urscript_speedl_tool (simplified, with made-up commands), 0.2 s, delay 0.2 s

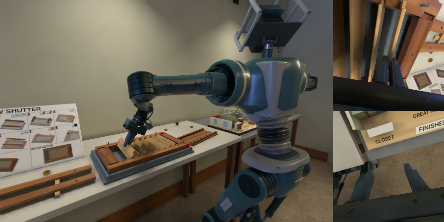R 621 226 1128, 0 100 0, 84 0 54, 63. L -197 308 722, -44 87 -24, -70 -50 -51, 5. Base. Camera 388, 0 19 98, 100 0 0

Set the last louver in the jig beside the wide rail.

right: speedl(in_tool([0.000, 0.000, 0.000, 0.00, 0.00, 0.00]), a=5)
right: rq_move(109)
left: speedl(in_tool([0.011, -0.003, 0.024, 0.00, -0.02, 0.00]), a=5)
left: rq_move(255)
set_base([0.000, 0.000, 0.00])
